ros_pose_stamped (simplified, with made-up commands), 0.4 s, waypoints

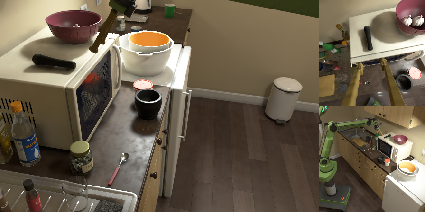R 809 451 1284, 35 34 -87, 71 -70 1, 56. Camera 0 809 1648, 66 -50 -56, -58 -82 5
pose: {position: {x: 0.8086, y: 0.4515, z: 1.2836}, orientation: {x: -0.893, y: -0.373, z: -0.234, w: 0.094}}
gripper: {position: 0.0563}

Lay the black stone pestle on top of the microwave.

finished: true
